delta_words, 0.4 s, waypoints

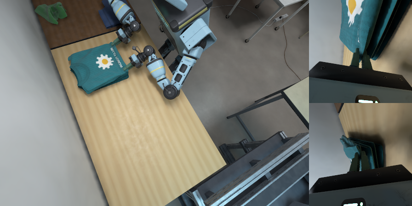R -195 926 769, -77 50 -40, 44 87 23, 7. L -94 927 567, -77 49 -40, 44 87 23, 8. Base. Camera 1005, 11 94 33, 99 -12 0

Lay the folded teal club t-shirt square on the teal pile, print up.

R left 2 up 6 near 2 tipright 1 open 17 L left 2 up 6 tipright 1 open 22 B500500500
